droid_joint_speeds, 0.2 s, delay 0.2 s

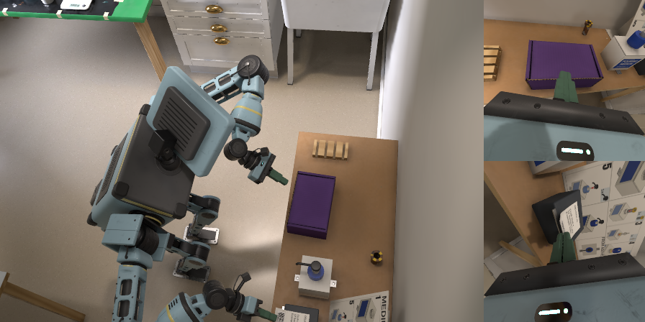R joints 143 86 -102 129 -132 60 -32, 554 -409 105, 81 -9 -58, 58 0 81, 0. L joints 147 32 -99 132 -134 78 94, 526 49 146, 82 -23 -52, -28 -96 -2, 0. Torso joints 262. Base. Camera 703 -643 1615, -20 45 -87, 97 19 -13

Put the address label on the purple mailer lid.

[0.27, -0.09, 0.38, 0.08, 0.58, 0.56, -0.16, 1.00, 0.00, 0.00, 0.00, 0.00, 0.00, 0.00, 0.00, 1.00, 0.000, 0.000, 0.000, 0.00]
